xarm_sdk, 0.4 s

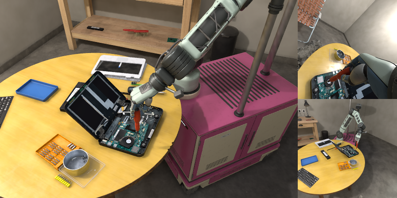R 694 308 942, 10 -10 -99, 99 -11 11, 3, tips 14 33 104, 16 62 108, 5 34 54, -8 32 49, -18 32 45. Camera 917 862 1523, -32 -68 -66, -91 42 0
arm.set_servo_cartesian([693.8, 308.2, 941.8, 173.9, 4.9, 83.1])
arm.set_gripper_position(27)
arm.move_thumb(13.9, 32.9, 104.0)
arm.move_index(15.9, 62.1, 107.8)
arm.move_middle(4.5, 34.0, 53.5)
arm.move_ring(-8.1, 31.8, 49.4)
arm.move_little(-17.6, 32.0, 45.4)

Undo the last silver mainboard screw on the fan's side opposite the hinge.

arm.set_servo_cartesian([694.2, 304.9, 941.0, 174.0, 4.5, 107.3])
arm.set_gripper_position(0)
arm.move_thumb(14.8, 44.8, 99.5)
arm.move_index(15.9, 49.7, 105.8)
arm.move_middle(4.5, 33.0, 53.5)
arm.move_ring(-8.3, 31.7, 49.7)
arm.move_little(-17.1, 32.0, 45.4)
